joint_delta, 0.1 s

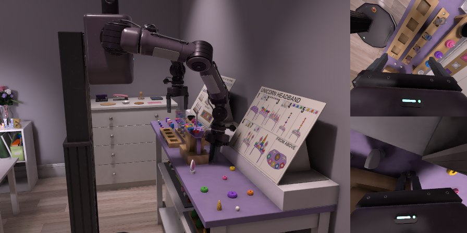R joints 80 10 -128 64 -58 12 -56, 478 -119 16, -16 -8 -98, 43 -90 0, 15. L joints 105 52 -125 121 -66 -3 96, 384 219 181, -1 0 -100, 86 51 0, 110. Torso joints 843. Base. Camera 57 -1337 514, 19 95 -23, 98 -20 -1

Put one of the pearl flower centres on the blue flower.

R500500500500500500500485 B500500500
